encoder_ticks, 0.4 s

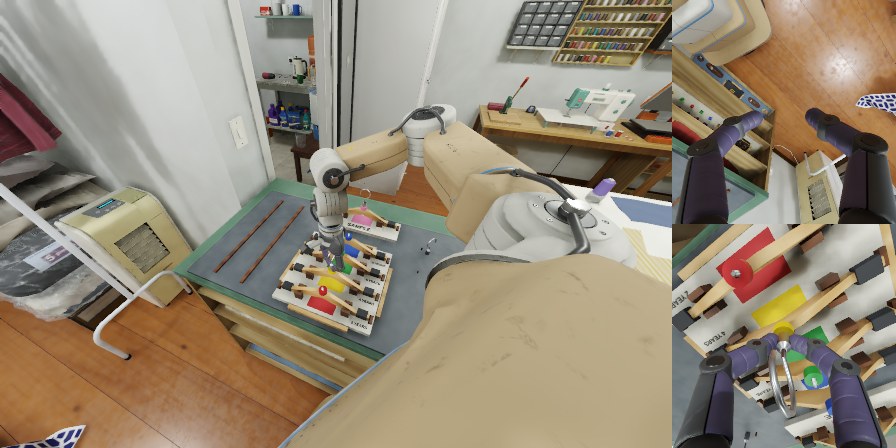R joints 91 53 -108 110 -74 -6 160, 343 -350 118, 0 -1 -100, 97 -24 0, 5, tips 0 -12 145, 0 10 145. L joints 110 34 -108 109 -78 13 50, 374 249 228, -1 0 -100, 39 92 0, 41, tips 0 29 146, 0 -29 146. Torso joints 636. Base. Head -48 43. Camera 71 -63 650, 49 -55 -68, -75 -67 0
3084,2649,819,3294,1210,1984,3868,5,0,-12,145,0,10,145,3296,2432,816,3283,1158,2197,2620,41,0,29,146,0,-29,146,636,0,0,2048,1499,2536

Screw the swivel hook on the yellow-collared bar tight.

3087,2649,821,3296,1207,1987,3866,0,0,-13,145,0,12,145,3296,2432,816,3283,1158,2197,2620,41,0,29,146,0,-29,146,636,0,0,2048,1500,2536
